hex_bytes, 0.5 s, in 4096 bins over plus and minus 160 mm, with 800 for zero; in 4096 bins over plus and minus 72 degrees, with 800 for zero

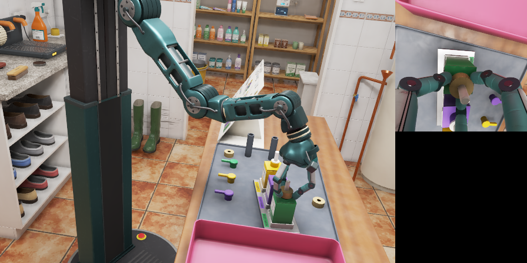R 287 567 833, -14 99 -10, -90 -8 43, 35, tips 0 -26 152, 22 13 152, -22 13 152. Base. Camera 692, 3 44 90, 100 -7 0

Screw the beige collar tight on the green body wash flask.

7FC809801894858407B5A8007C480983982480A7D3821809800800800
